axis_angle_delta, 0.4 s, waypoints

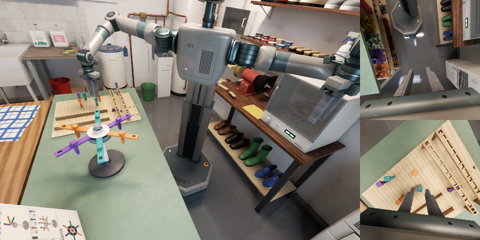R 287 -662 988, 0 0 -100, -3 100 0, 35. L 362 552 1273, -1 1 -100, -70 71 1, 44. Base. Camera 1033 218 1595, -76 -24 -60, -37 92 10

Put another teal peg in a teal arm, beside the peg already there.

right position: 0.0 0.1 -2.8
left position: 0.0 0.0 0.0
